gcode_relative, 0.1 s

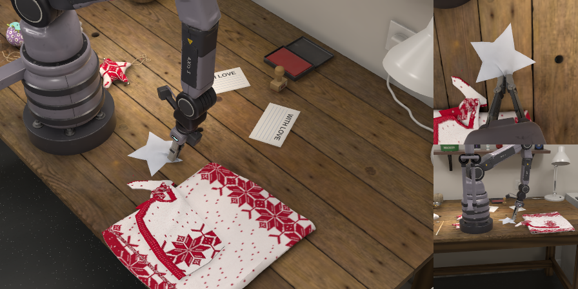R 249 101 22, -33 -6 -94, -19 98 0, 2. Camera 1099 -522 1099, -53 46 -71, 67 74 -1

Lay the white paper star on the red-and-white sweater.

G91 G1 X3.2 Y-0.5 Z9.8 A0.0 B0.0 C0.0 S4.5
